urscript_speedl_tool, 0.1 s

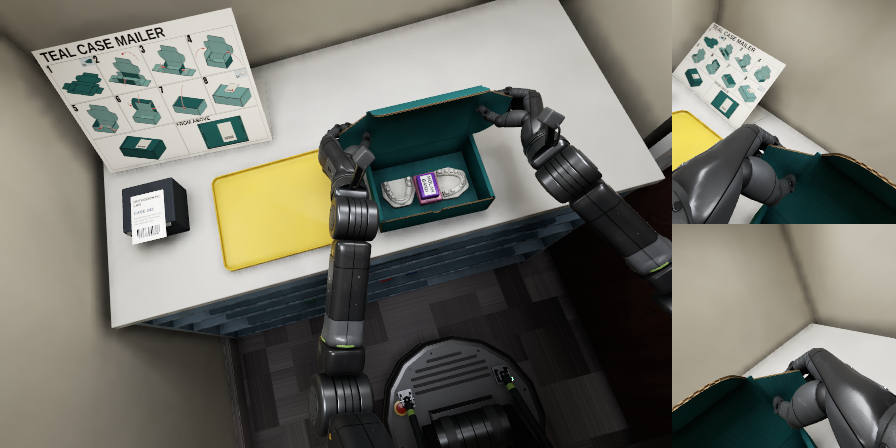R 226 676 466, -71 47 53, 59 -1 81, 10, tips 15 35 123, 21 56 124, 5 63 124, -12 61 122, -28 67 110. L -24 678 419, 48 47 74, 84 -1 -54, 15, tips 15 -32 123, 21 -60 124, 4 -64 124, -12 -62 122, -28 -67 109. Base. Camera 1704, -10 94 32, 99 10 0

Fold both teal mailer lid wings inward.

speedl(in_tool([-0.007, -0.016, -0.013, -0.62, -0.01, 0.33]), a=5) # right
rq_move(255) # right
set_thumb([-0.008, -0.017, 0.009]) # right
set_index([0.000, 0.000, 0.000]) # right
set_middle([0.000, 0.000, 0.000]) # right
set_ring([0.000, -0.017, 0.000]) # right
set_little([0.000, 0.000, 0.000]) # right
speedl(in_tool([-0.006, 0.019, -0.013, 0.61, 0.02, -0.36]), a=5) # left
rq_move(254) # left
set_thumb([0.000, 0.000, 0.000]) # left
set_index([0.000, 0.000, 0.000]) # left
set_middle([0.000, 0.000, 0.000]) # left
set_ring([0.000, 0.000, 0.000]) # left
set_little([0.000, 0.000, 0.000]) # left
set_base([0.000, 0.000, 0.00])
